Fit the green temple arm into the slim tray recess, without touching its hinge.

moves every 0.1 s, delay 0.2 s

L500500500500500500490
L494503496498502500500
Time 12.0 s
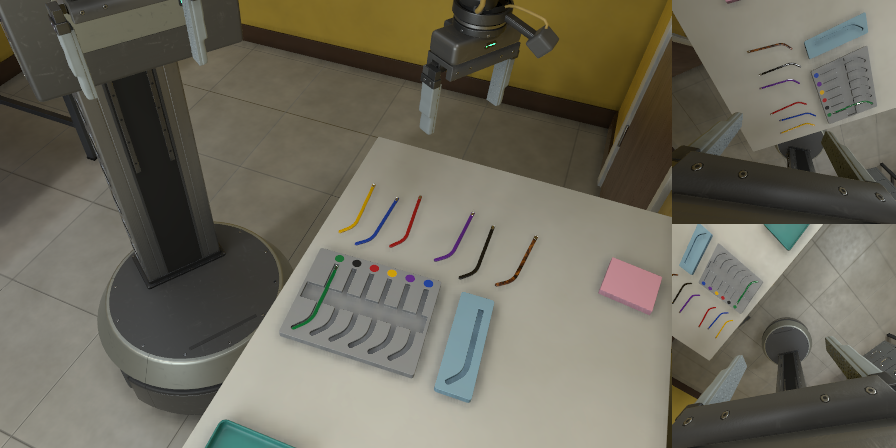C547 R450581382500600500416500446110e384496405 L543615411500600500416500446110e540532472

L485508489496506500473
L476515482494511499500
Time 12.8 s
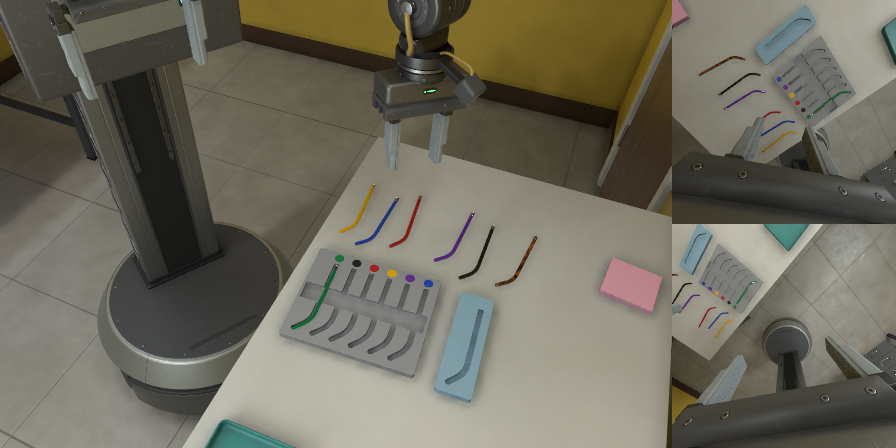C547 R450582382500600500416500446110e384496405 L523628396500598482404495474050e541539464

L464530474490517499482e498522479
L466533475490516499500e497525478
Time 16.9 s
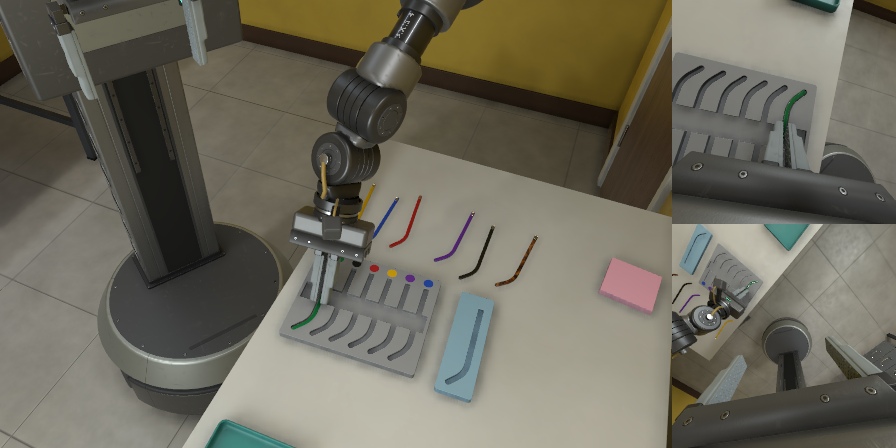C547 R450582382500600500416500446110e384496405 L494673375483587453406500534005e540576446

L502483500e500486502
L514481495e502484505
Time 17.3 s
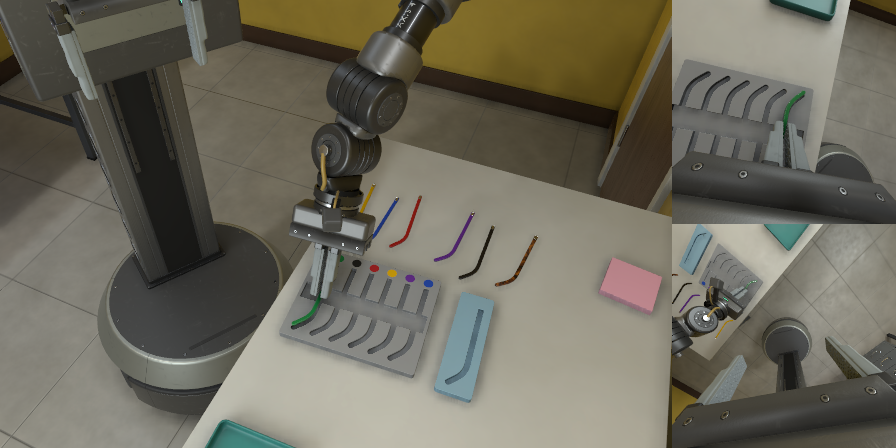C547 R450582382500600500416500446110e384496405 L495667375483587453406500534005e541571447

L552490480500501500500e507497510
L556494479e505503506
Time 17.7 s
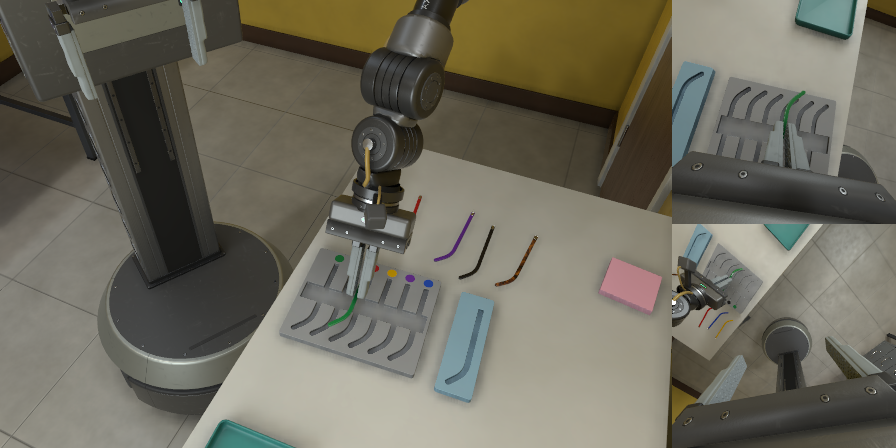C547 R450581382500600500416500446110e384496405 L513662368483587453406500535005e543569451

L554503479e497517493
L550507481
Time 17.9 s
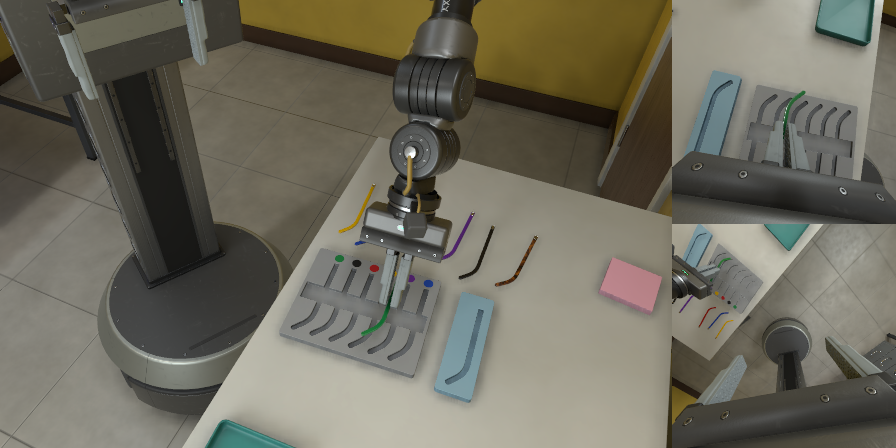C547 R450582382500600500416500446110e384496405 L524661364483587454406500535005e544572451

L542510484
L530513488500501500500
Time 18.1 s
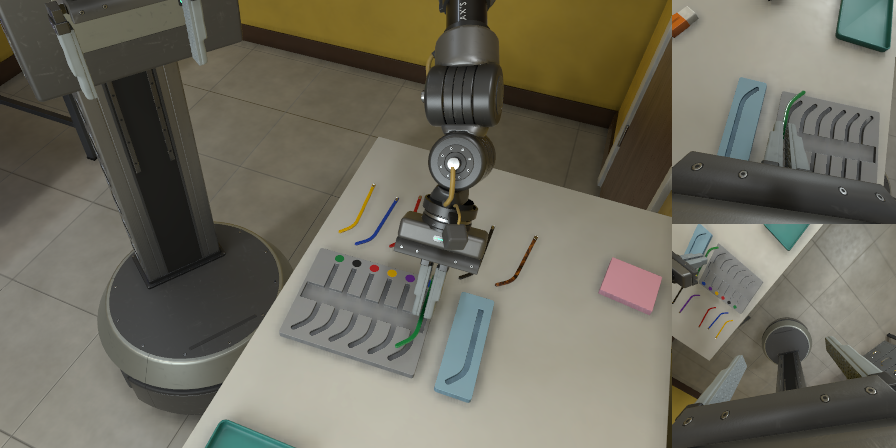C547 R450582382500600500416500446110e384497405 L535662359482587453406500535005e542575449

L518514492
L509510497
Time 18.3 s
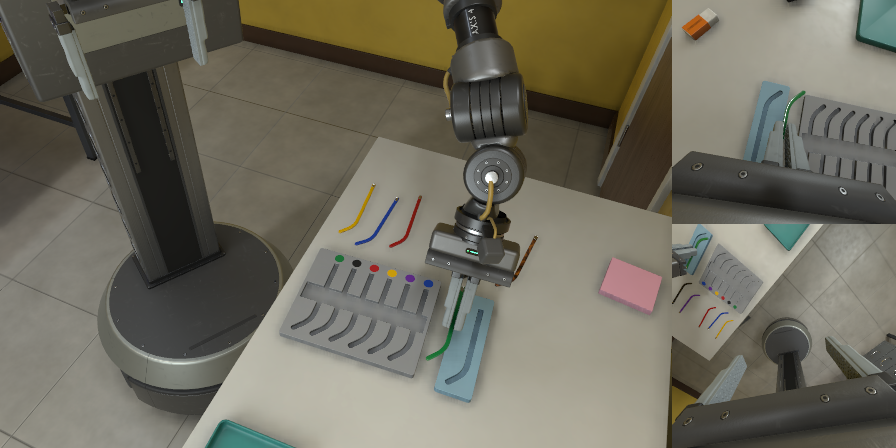C547 R450582382500600500416500446110e384497405 L544664356482587453406500535005e540579446

hold
hold
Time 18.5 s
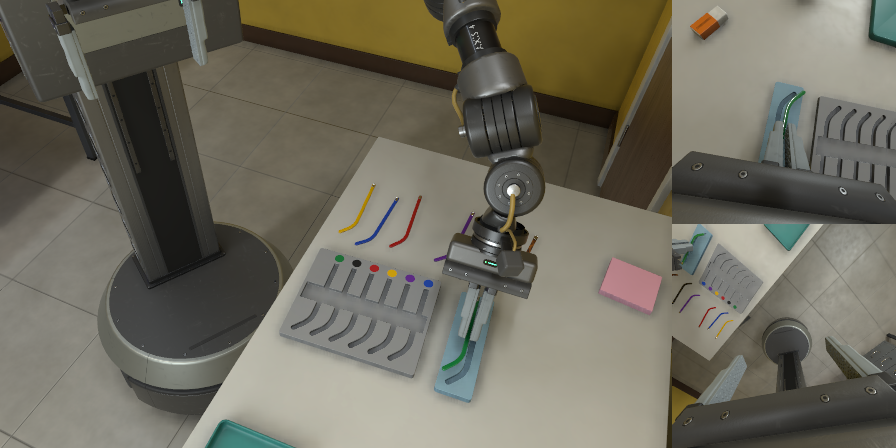C547 R450582382500600500416500446110e384497405 L547667355482587454407499536005e539582444

hold
hold
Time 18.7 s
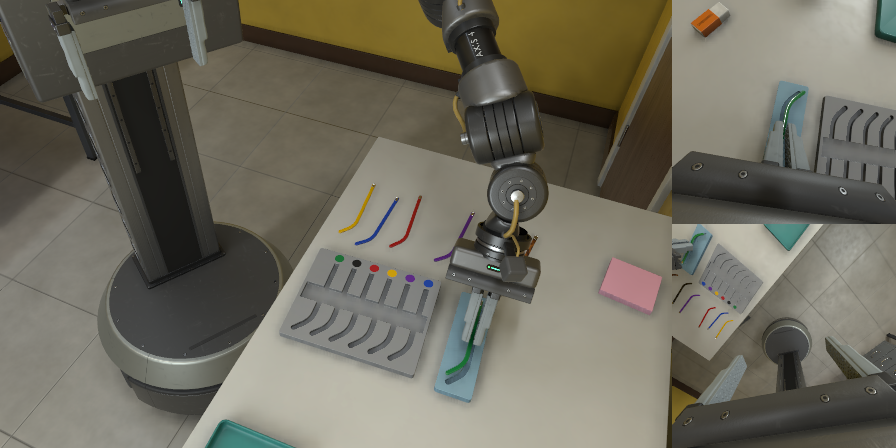C547 R450582382500600500416500446110e384497405 L547668355482587454407500536005e539582444

L501505497
L502510496
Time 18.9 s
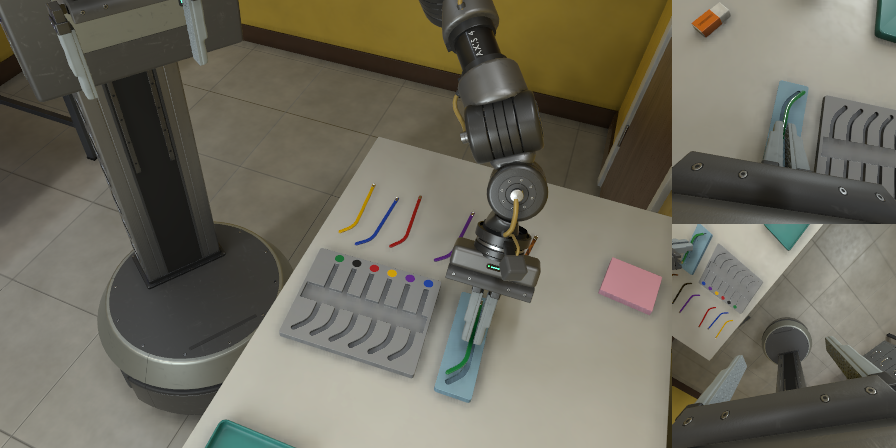C547 R450581382500600500416500446110e384497405 L547667355482587454407500536005e539582444

L501510497
L500506498
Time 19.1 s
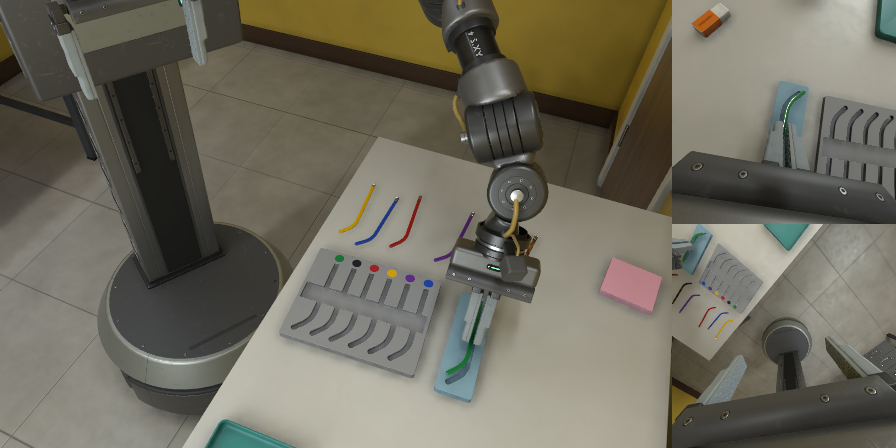C547 R450581382500600500416500446110e384497405 L547669354482587454407500536005e538584443

hold
L499502501
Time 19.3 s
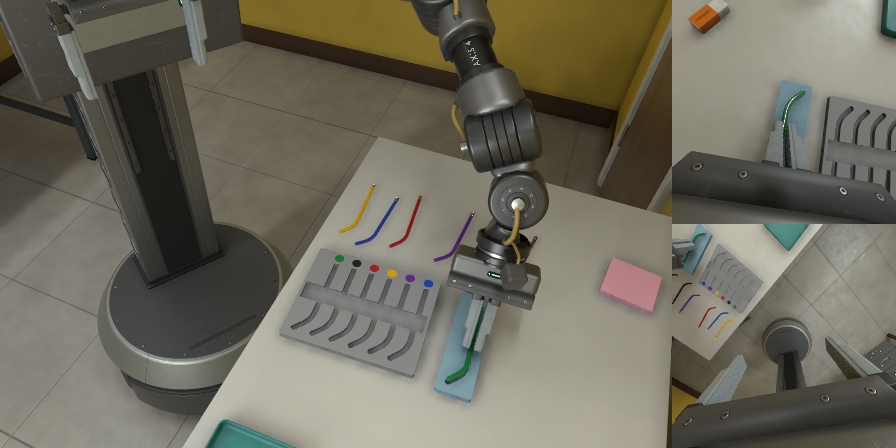C547 R450582382500600500416500446110e384497405 L548671354482587454407500536005e537586442

L500501501
hold
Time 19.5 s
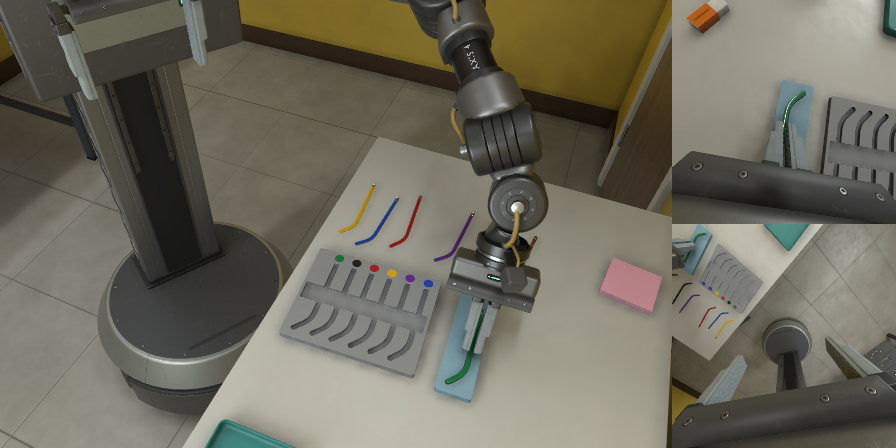C547 R450582382500600500416500446110e384497405 L547671354482587454407500536005e537586442

hold
hold
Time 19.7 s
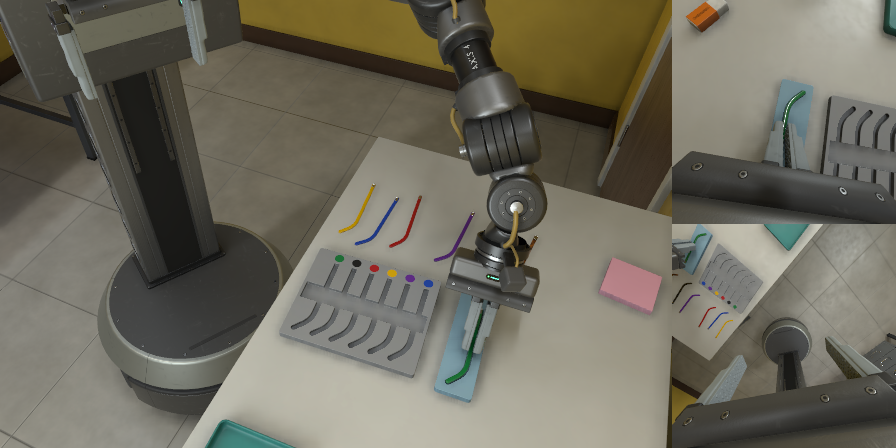C547 R450581382500600500416500446110e384497405 L548671354482587454407500536005e537586442

L500500500501500500510
L500500500500500500507
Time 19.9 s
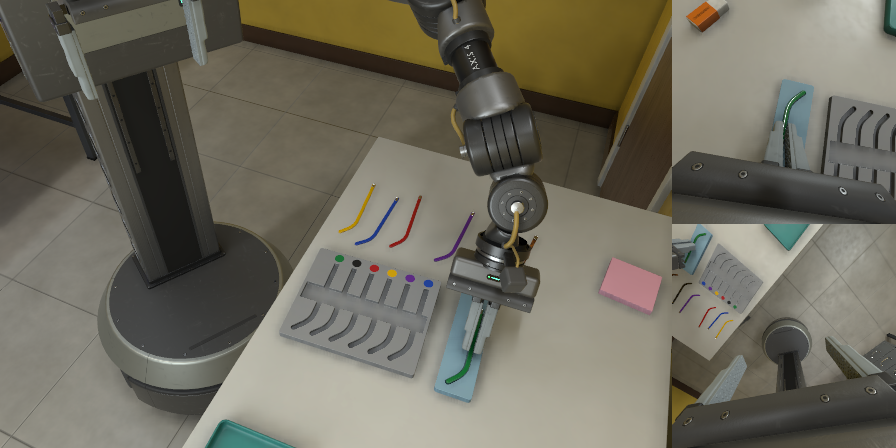C547 R450582382500600500416500446110e384497405 L548671354482587454407500536005e537586442

L500500500500500500500
hold
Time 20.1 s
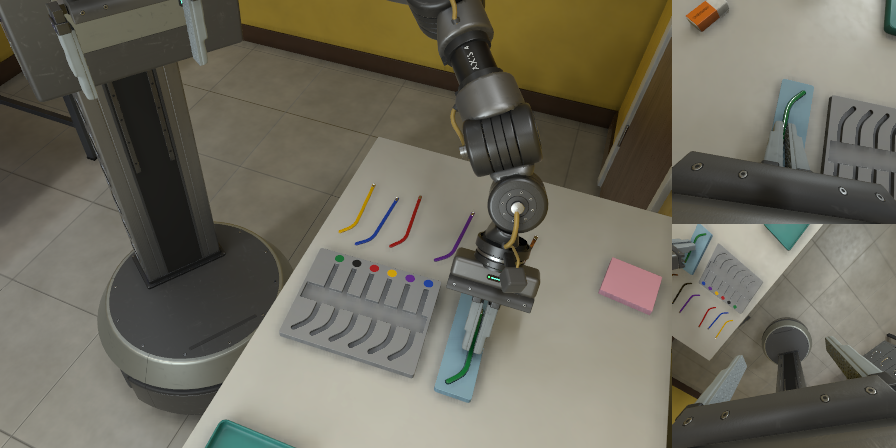C547 R450581382500600500416500446110e384497405 L547671354482587454407499536006e537586442

hold
hold
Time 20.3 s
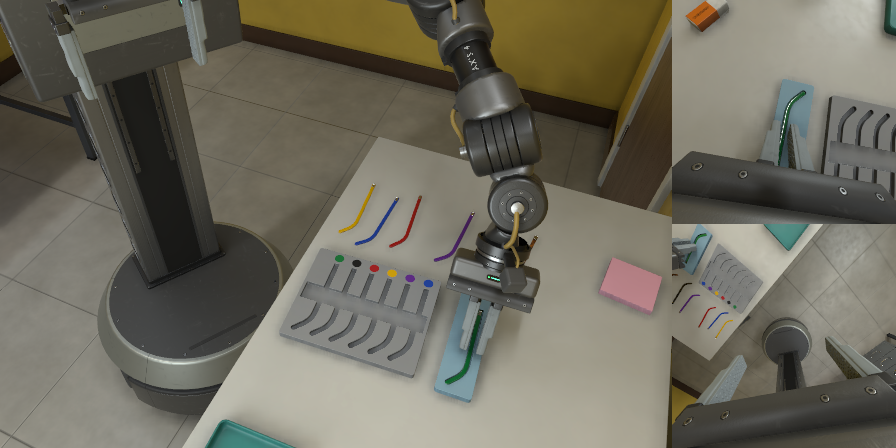C547 R450582382500600500416500446110e384497405 L548671354482587454407499536012e537586442

L500496500500500500504
L500489500
L498476503500500500520
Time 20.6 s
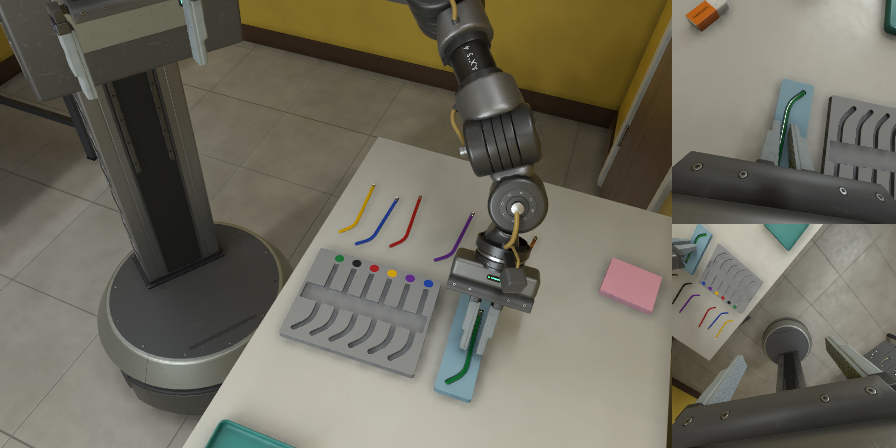C547 R450582382500600500416500446110e384497405 L548671354482587454407499536012e537586442

L494461509
L491450516500500500514
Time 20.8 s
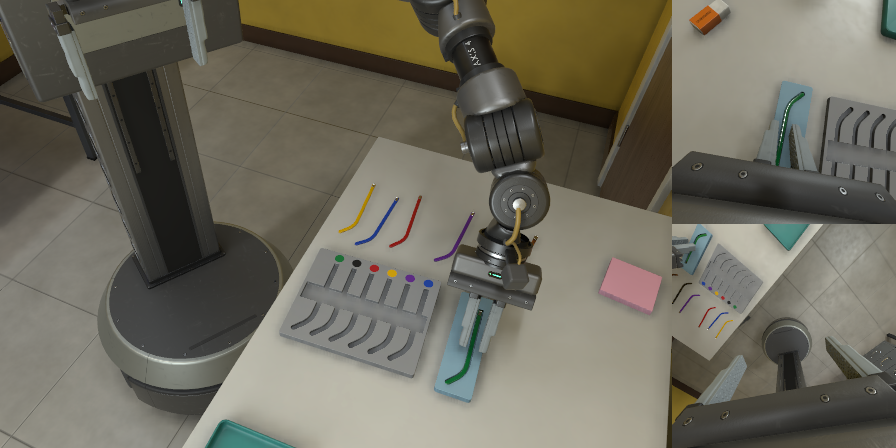C547 R450582382500600500416500446110e384497405 L547667354482587454407499536030e538583443

L489447521
L490459519
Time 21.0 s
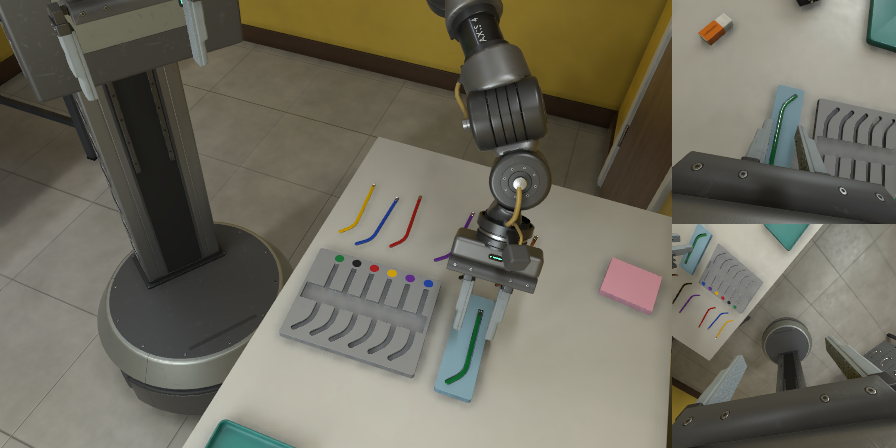C547 R450582382500600500416500446110e384497405 L546657357482587454407500536044e542575448

L494479510
hold
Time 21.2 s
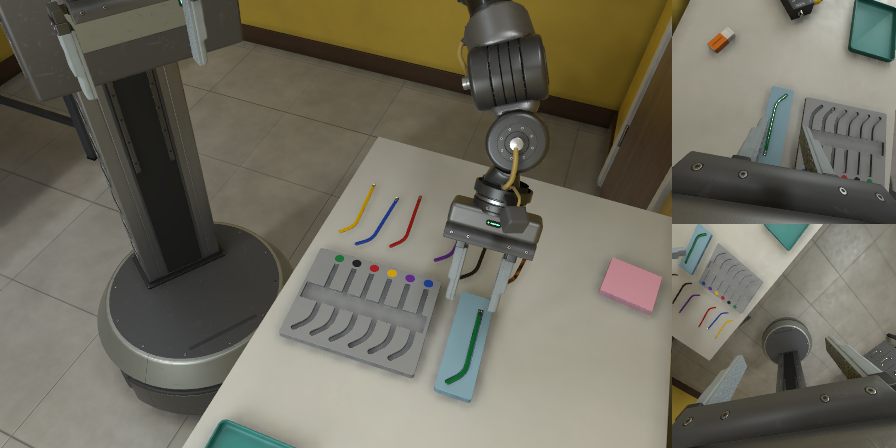C547 R450581382500600500416500446110e384497405 L544648361482587453407500535044e545567454

hold
hold
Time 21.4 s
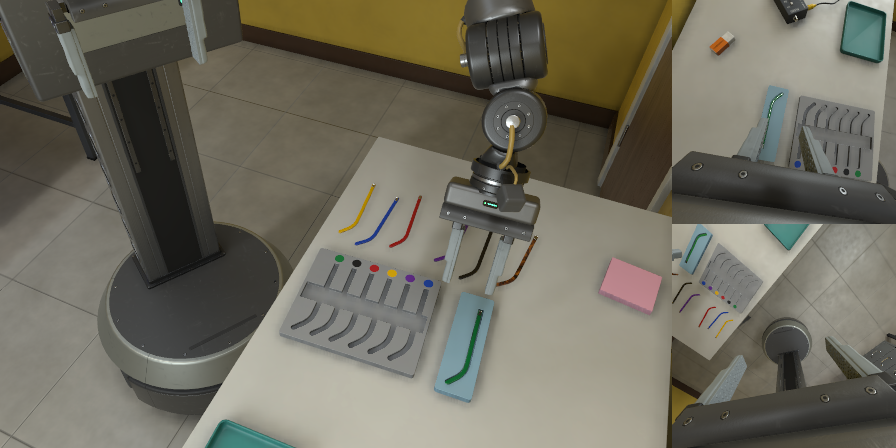C547 R450581382500600500416500446110e384497405 L543646362482587454407500536044e545566454

hold
hold
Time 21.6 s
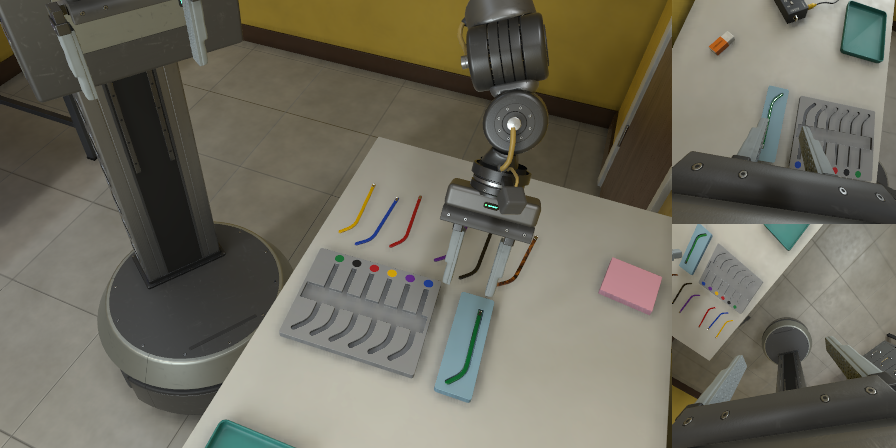C547 R450582382500600500416500446110e384497405 L543647362482587454407500536044e545566454

hold
L500500500
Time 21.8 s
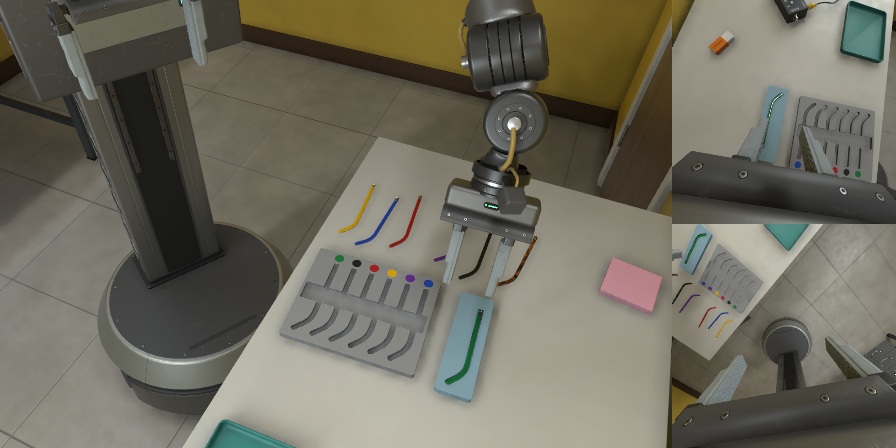C547 R450581382500600500416500446110e384497405 L543646362482587454407500536044e545566454

hold
hold
